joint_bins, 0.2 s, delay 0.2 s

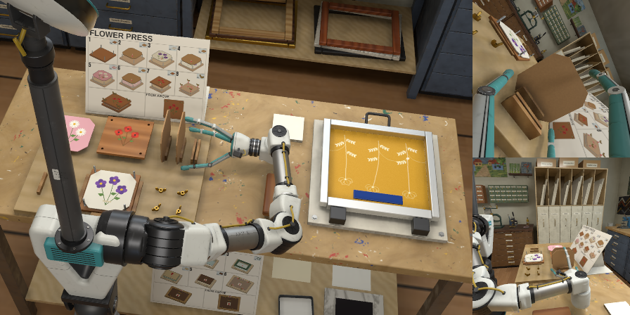R joints 46 53 -39 77 151 -80 -28, 583 -177 93, -1 100 0, 87 0 50, 175, tips 0 -97 200, 83 48 199, -84 48 199. Torso joints 307. Base. Camera -742 -410 1695, 62 3 -78, 12 -99 6

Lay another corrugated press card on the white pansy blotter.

124 125 135 130 122 128 132 255 128 128 128 128 128 128 128 128 128 127 128 128 128
